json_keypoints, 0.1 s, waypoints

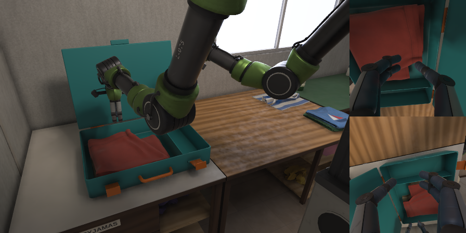R 619 1 241, -1 0 -100, -99 15 1, 47, tips 0 -33 145, 12 32 147, -12 32 147. L 654 305 176, 4 0 -100, 98 -21 4, 28, tips 0 23 145, 12 -22 147, -12 -22 146. Base. Camera -224 456 620, 80 -38 -46, -43 -90 -1
{"right": {"points": [619.9, 0.9, 361.0, 652.5, -3.9, 240.9, 586.0, 6.0, 241.2], "thumb": [0.0, -32.5, 145.3], "index": [11.5, 31.9, 147.1], "middle": [-11.5, 31.8, 146.6]}, "left": {"points": [649.9, 304.9, 295.9, 678.0, 299.8, 176.9, 630.7, 310.1, 175.1], "thumb": [0.0, 23.5, 145.2], "index": [11.5, -22.0, 146.6], "middle": [-11.5, -22.1, 146.4]}, "base": [0.0, 0.0, 0.000]}

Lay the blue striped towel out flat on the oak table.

{"right": {"points": [619.7, 0.9, 360.9, 652.8, -3.7, 240.9, 586.0, 5.8, 241.0], "thumb": [0.0, -32.9, 145.2], "index": [11.5, 31.8, 147.1], "middle": [-11.5, 32.2, 146.4]}, "left": {"points": [635.9, 272.7, 326.9, 665.4, 266.3, 207.7, 613.0, 278.5, 206.2], "thumb": [0.0, 25.5, 145.2], "index": [11.5, -24.0, 146.6], "middle": [-11.5, -24.2, 146.4]}, "base": [-0.1, 0.1, 0.000]}
